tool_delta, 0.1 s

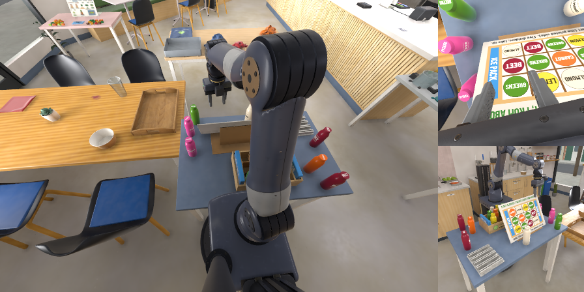R -8 461 538, -1 100 9, 97 -1 25, 52. Base. Head -6 57. Camera 1602, 0 84 54, 100 0 0

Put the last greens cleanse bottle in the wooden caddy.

R550470506501502497500 B500500500 E500500
